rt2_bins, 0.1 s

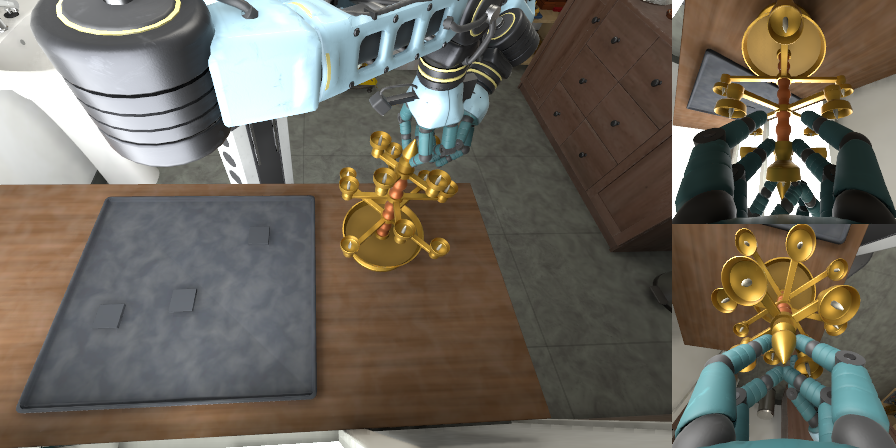R 425 -56 324, 7 10 -99, -79 62 1, 18, tips 19 -17 130, 19 17 131, -19 4 127, -19 -6 127. L 423 10 267, -8 -71 -70, 99 -11 0, 34, tips 19 25 131, 19 -25 131, -19 -17 133, -19 16 133. Base. Camera 527 -448 686, -29 44 -85, 79 61 5

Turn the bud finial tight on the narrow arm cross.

0 129 125 128 129 128 85 248 128 128 128 128 128 128 128 128 128 128 128 128 128 128 128 128 128 128 179 128 128 128 128 128 128 128 128 128 128 128 128 128 128 128
